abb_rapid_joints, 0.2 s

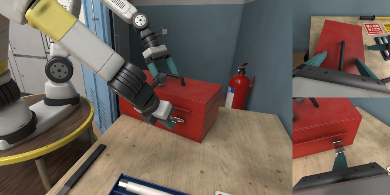R joints 8 32 15 105 38 27 78, 666 8 991, 32 56 -76, 93 -35 13, 0. L joints 40 8 32 118 13 24 136, 608 208 1087, 55 -21 -81, -35 -94 0, 109. Camera 770 -518 1342, -31 85 -42, 94 34 0
T_ROB_R: MoveAbsJ [8.1,31.7,15.3,105.4,38.0,27.3,78.2], vmax, fine, tool0;
T_ROB_R: g_MoveTo 0.0;
T_ROB_L: MoveAbsJ [40.0,7.7,31.9,118.1,13.4,23.7,136.1], vmax, fine, tool0;
T_ROB_L: g_MoveTo 109.5;

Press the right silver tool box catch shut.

T_ROB_R: MoveAbsJ [6.0,30.2,14.7,103.6,35.5,29.2,83.0], vmax, fine, tool0;
T_ROB_R: g_MoveTo 0.1;
T_ROB_L: MoveAbsJ [38.0,9.2,30.4,119.4,9.8,21.6,139.6], vmax, fine, tool0;
T_ROB_L: g_MoveTo 110.0;
